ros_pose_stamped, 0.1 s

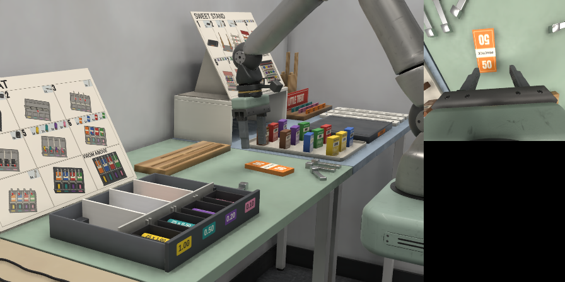R 496 -56 75, -14 2 -99, 14 99 0, 68. Base. Camera -153 1290 415, 49 -84 -22, -86 -50 2
pose: {position: {x: 0.4955, y: -0.0565, z: 0.0755}, orientation: {x: -0.069, y: -0.995, z: -0.007, w: 0.070}}
gripper: {position: 0.0678}
base: {forward: 0.0000, left: 0.0000, turn_left: 0.000}

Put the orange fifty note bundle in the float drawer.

pose: {position: {x: 0.4928, y: -0.0765, z: 0.0618}, orientation: {x: -0.074, y: -0.994, z: -0.006, w: 0.076}}
